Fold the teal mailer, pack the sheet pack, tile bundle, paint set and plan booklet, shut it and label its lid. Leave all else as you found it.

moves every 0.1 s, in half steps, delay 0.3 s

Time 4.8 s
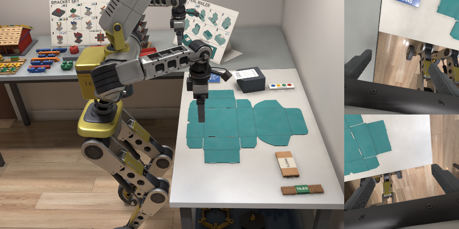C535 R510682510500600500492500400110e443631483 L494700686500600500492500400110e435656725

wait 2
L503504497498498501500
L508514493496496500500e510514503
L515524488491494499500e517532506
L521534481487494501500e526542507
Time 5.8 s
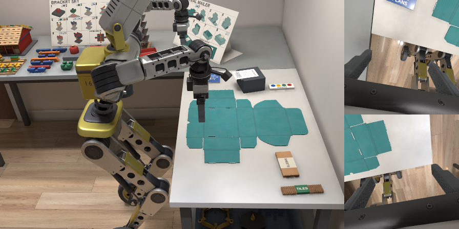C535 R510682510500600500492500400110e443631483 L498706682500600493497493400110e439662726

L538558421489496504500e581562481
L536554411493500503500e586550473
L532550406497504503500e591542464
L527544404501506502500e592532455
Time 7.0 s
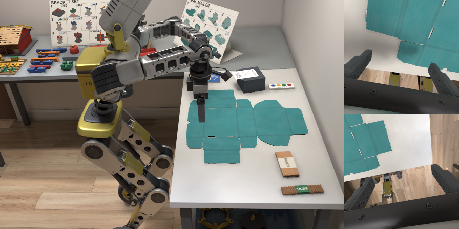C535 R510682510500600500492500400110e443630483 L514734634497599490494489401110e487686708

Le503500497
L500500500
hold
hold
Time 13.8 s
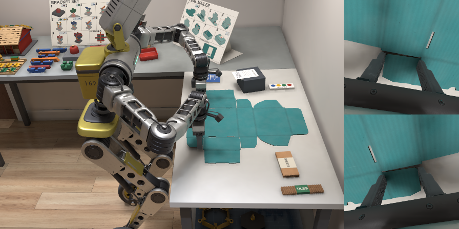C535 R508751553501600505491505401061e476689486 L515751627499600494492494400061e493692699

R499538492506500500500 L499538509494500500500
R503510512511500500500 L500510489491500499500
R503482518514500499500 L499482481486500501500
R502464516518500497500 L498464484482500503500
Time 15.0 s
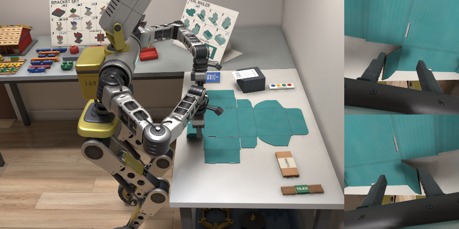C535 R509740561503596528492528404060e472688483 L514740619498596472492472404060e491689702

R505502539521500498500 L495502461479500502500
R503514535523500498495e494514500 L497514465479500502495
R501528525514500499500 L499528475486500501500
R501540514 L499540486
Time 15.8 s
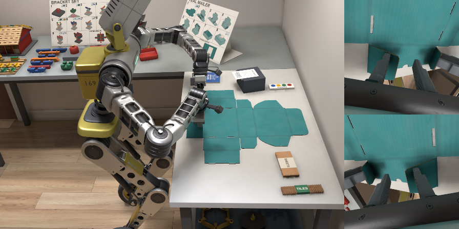C535 R510741576504587550493550414045e473693485 L513741605496586450493450414045e491696700

R499514498 L501514502
R499500496 L499502503
R499474492 L501474508
R500446483 L503446518
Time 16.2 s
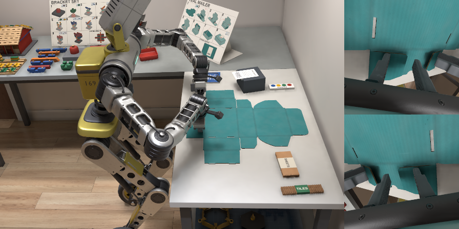C535 R510748576504587550493550414044e473696486 L513748604496586450493450414044e490699699

R497438460496500500500 L505436539506500500500
R493448445489500500500 L505448556511500500500
R495470459492500501500 L503470542
R499490486
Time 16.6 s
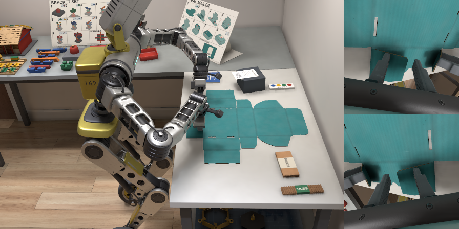C535 R510743574504587550493550414045e472694484 L513743606496586450493450414045e490696701

R501500497
L499500498
hold
hold
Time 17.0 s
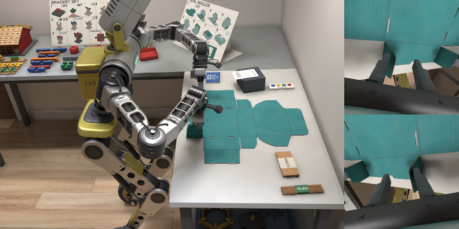C535 R509736567504589545492546411045e468689481 L514736614496589454493454412045e487691705

hold
R531492469487500501503 L537492522512500497503
R565488436477500502507 L574488542525500497507e530472478
R593496429471500503500 L604496545531500497500e543472462
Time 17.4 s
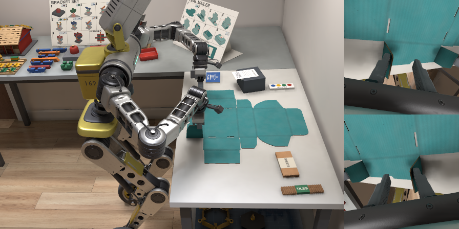C535 R509735566504589545492546411045e468689481 L514736614496589454493454412045e487691705

R605514439469500503505 L615512536532500498505e551482444
R614526451468500502500 L622526525532500498500e554490429
R615536459468500502503 L621538517529500497503e554492419
R612546467473500502500 L616548510525500497500e547502413
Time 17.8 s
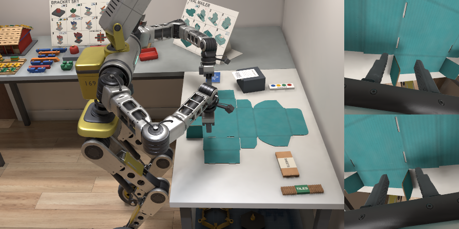C535 R521734556503594533492533406052e473686483 L527734620497594467492467406052e493687701

R606554476479500502500 L610552506520500496500
R584556484487500499500 L586556501514500497500
R560552494495500498500 L561552496
R532542500 L532542494
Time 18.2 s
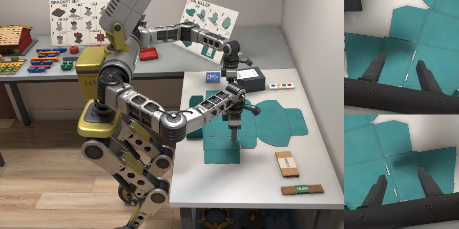C535 R545741547500599512492512401060e487686497 L552741625498599487492487401060e504686684

R511530506 L510530492
R503514512 L500516489
R502504516 L499504486499500498500
R502502516e506494509 L498502484
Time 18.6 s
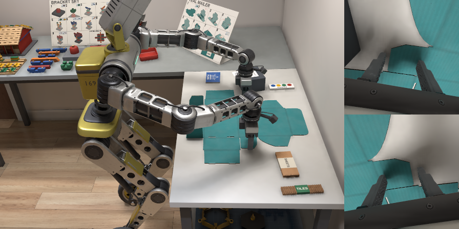C535 R559752546500600507492507401060e494689509 L566752624498600493491493401060e508689670

R501498513 L499498486
R500486511 L497486488
R501472513 L497474486
R502464516 L497466482
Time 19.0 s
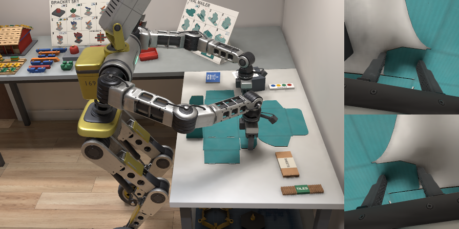C535 R559753548501600506491506401060e495689511 L566753622500600493491493401060e508690669

R502472516 L498470484
R500506500 L500506500
R498538484 L502540516
R499538492506500500500 L500538506494500500500
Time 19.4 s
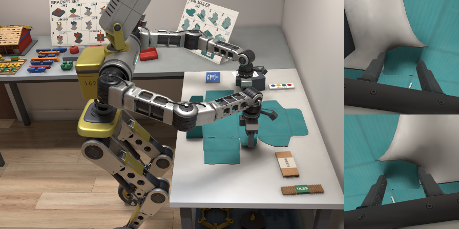C535 R559749548501600505491505401060e496687511 L566749622500600494492494400061e509688668

R500510511510500498500 L498510490490500502500
R501480519514500499500 L497482482486500501500
R503466518519500499500 L498466484481500501500
R502454527518500497500 L499452475481502501500e500480515
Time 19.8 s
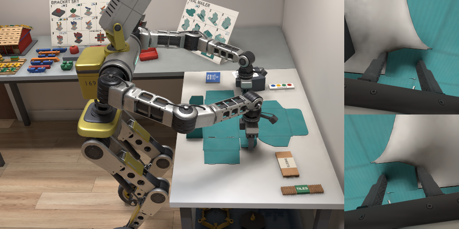C535 R559753547501600507492507401060e495690510 L566753623499600492491492401060e508691669

R501452536518500497500 L497450465482502503500e503480503
R502456544521498498500 L496456457482500503500
R503462542521498498500 L495462459481500501500
R503466542521500498500 L495466459479500502500
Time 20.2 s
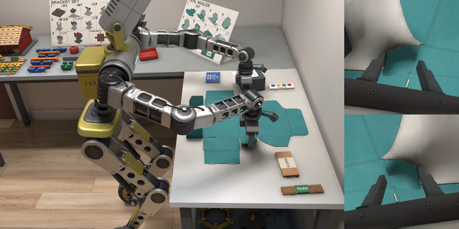C535 R559747549502599517491517402061e494689508 L566747621499598482492482402061e508689672

R504472543519500499495 L495472459479500502495
R504480543519500499500e505498507 L496482457479500502500
R506488543520500496490 L496490457481500501495
R505500539520500496500 L497500458479500502500
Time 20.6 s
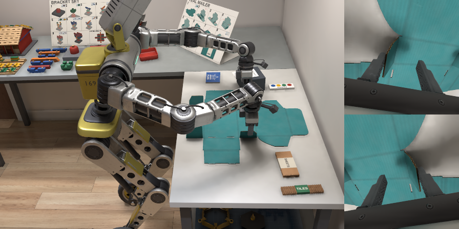C535 R560738558503595531492531405060e494688508 L565738612497595469492469405060e508688672

R503514535521500498495 L497512465479500502495
R502528527514500499500 L497530475486500503500
R502542516 L498540484
R500544506 L499544492
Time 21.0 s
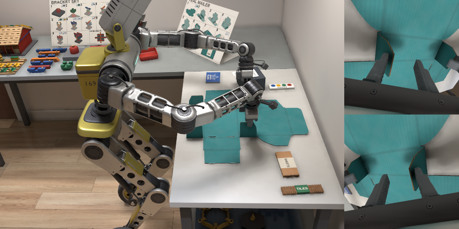C535 R561736567504590544493544411050e494689509 L564736603496589455492455411050e508690671

R500542500 L501542497
R499534498 L500534500
R500524500 L501524502
R500514500 L501514502
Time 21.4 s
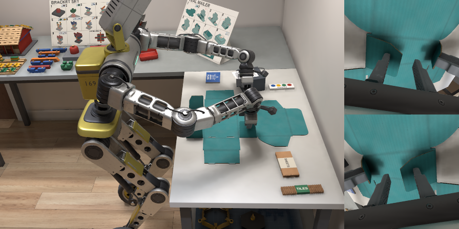C535 R561743571505587550493550414045e494694511 L563743599495586450493450414045e507695668

R499502498 L501500502
R499474492 L501474508
R499446481 L503446518e504470522
R497436460494500500500 L505436539506500498500
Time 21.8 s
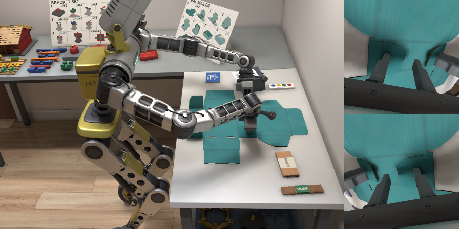C535 R561748571505587550493550414044e494696512 L563748599495586450492450414045e507697667

R495446444490500502500 L505448556510500498500
R497470458 L503470542
R499490486498500501500 L502490516503500501500
hold
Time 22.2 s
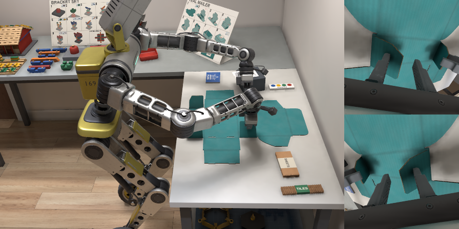C535 R561739567505587548493548413045e493692509 L564739603496587452492451413045e507692671

hold
hold
R500500500
R497498493498500501503 L498498507502500499503
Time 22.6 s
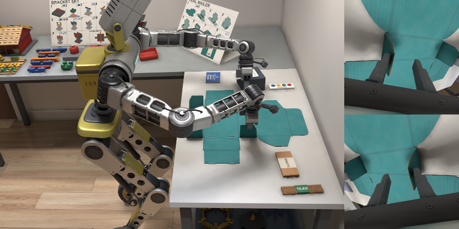C535 R560736561504589545492546411045e492690506 L564736609496589454492454411045e507690674

R485492461486500501500e491480478 L493492542514500497500
R466488425473500502506e478468455 L483488582526500496504
R441496405468500502500 L462498605532502498500
R423514401467500504504 L444514610532500498505
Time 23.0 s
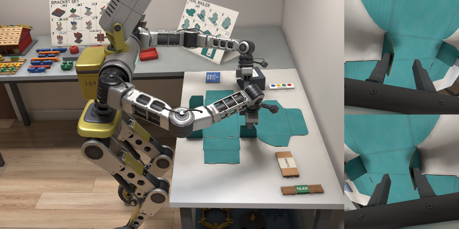C535 R560735561504589545492545411046e492690506 L564736609496589455492455411048e507690675

R417532408470500505500 L436530607532500498500
R420544417472500505503 L438542599529500497503
R430554431477500502500 L444552582523500499500e458502557
R443554447484500502500 L454556563517500500500e467504541
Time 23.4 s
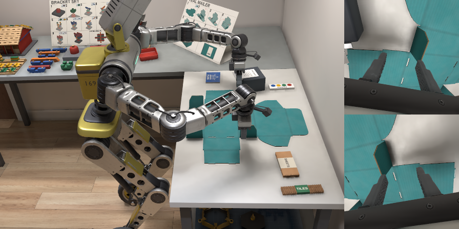C535 R549735543503597525492525404056e484685493 L557736629498597474491474404057e502687688

R461550466 L470550540
R478542483496500501500 L482542520
R492532497 L491532506
R498524505 L496524495
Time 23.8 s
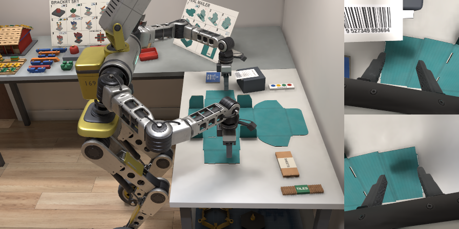C535 R534746528501600508491508401059e473686483 L545746647500600492491492401060e493687701

R503514512 L500514489
R503504514 L500504485
R502502516 L500502483
R502498516 L499500481
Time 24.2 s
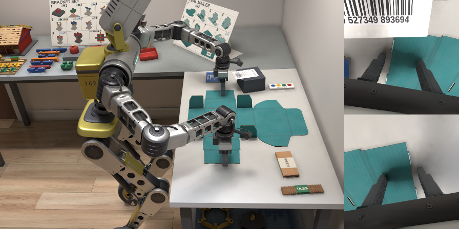C535 R531753526501600507491507401059e471689482 L542753649499600492491492401060e491690702

R502486516 L498486484
R502476510 L498476490
R501492497 L501492502
R499516486 L503518514
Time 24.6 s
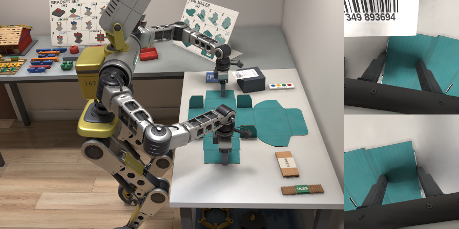C535 R531753528500600506491506401060e473689484 L542753647499600493491493401061e492690701

R500520494 L502520506
R503504512e505494502 L499504487
R502484521 L496486480
R502466516 L498468484
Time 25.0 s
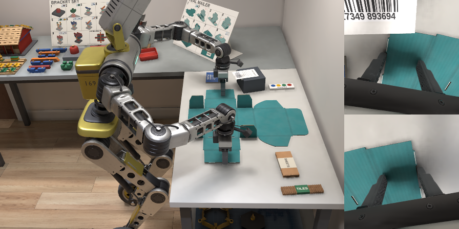C535 R531753527501600506491506401059e472689483 L542753648499600493491493401060e491690702

R502454523 L498452477
R503450529 L497450471
R503454535508498499500 L496452463494502500500
R504456543514500499500 L496456457487502501500e512482491
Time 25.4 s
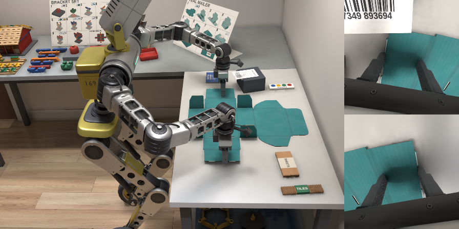C535 R531750529500600505491505401060e473687483 L542750646499600494492494401061e492690701

R504460550523500498500 L496460450477502502500
R504464550531500497500 L496464450469500503500
R504470550537500496500 L495470448463500504500
R504478550537500496495 L495478448461500505495
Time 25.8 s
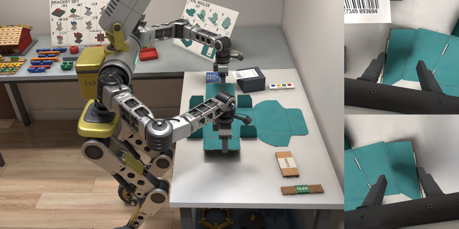C535 R532740534501600509491509401060e475685484 L542740640499600491491491401060e494686699

R506488547535500497500 L497488454463500504500
R506498543533500498488 L497498458467500502487
R505516535525500497500 L497516465475500501500
R502532527516500498485 L496532474486500501485
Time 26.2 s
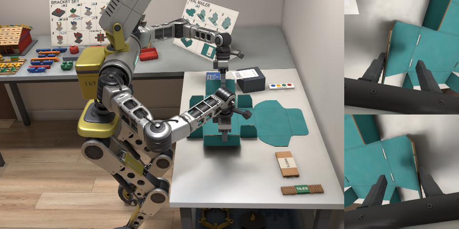C535 R533734545503595532491532406055e474686483 L541734630497594467492467406055e493687700

R500544517 L498544484
R500552506502500499492 L499552492496500501491
R501552497 L500554500498500501500
R500548496e496510501 L501556508
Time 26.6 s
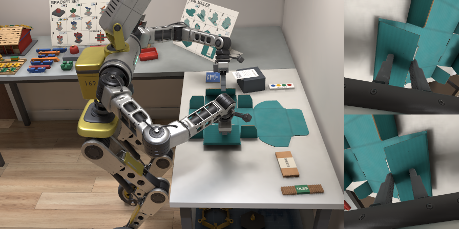C535 R534736552505587549492549413028e472690483 L540736623496587451492451413029e492692701

R501536497 L500552511
R499524496 L500530506
hold
R500504494 L500504504
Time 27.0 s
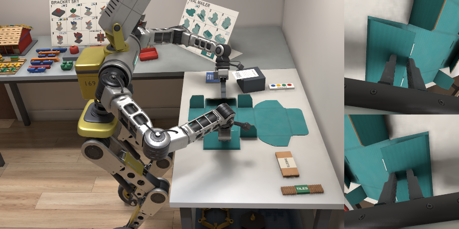C535 R534746553505586550492550414020e472694484 L540746622495586449492449414019e491696700

R499480486494500502500 L501480514506500500500
R498454473490500502500 L502456527511500500500
R498436462483500500500 L504438537518500497500
R497436460477500502500 L505438541523500498500
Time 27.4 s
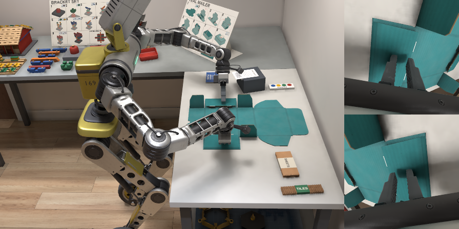C535 R534749553505586550492550414020e471695484 L540749622495586449492449414019e490697700

R498460473484500502500 L504458526516500498500
R499486492
R500500500498500501500
hold
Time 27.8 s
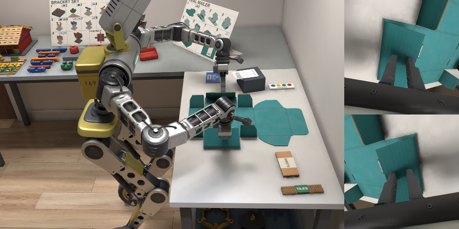C535 R533737546504592540492540409020e471688482 L541738629497591459492459409020e491691702

R500500500 L500500500
hold
R487488499492500501496 L494488502509500496508
R460466496477498502500 L483464507523498493500e510468498
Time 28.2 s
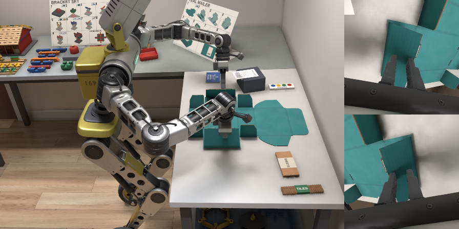C535 R533736544504593537492537408020e472687483 L541736630497592462492462408020e491689702

R434456507467498504493 L480454486534498487523e525462482
R412464528463498510500 L485468450537498484500e548468447
R400482548465500514492 L490502426535498484515
R393496557470498516500e544486534 L495538431530496484500
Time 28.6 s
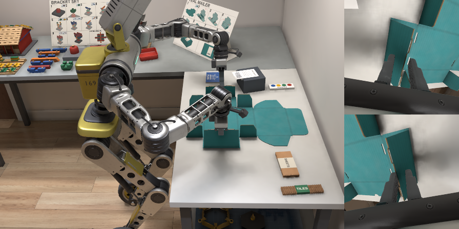C535 R527731544502596527492527404008e472685482 L539731631500596472491472404042e492687702

R390510558478498520500e541498533 L500568451521498488530
R390526554491498525500e531512529 L511584472510500494500
R405546544500500522500e514530518 L515586488502500499511
R433560533503500512500 L509572494
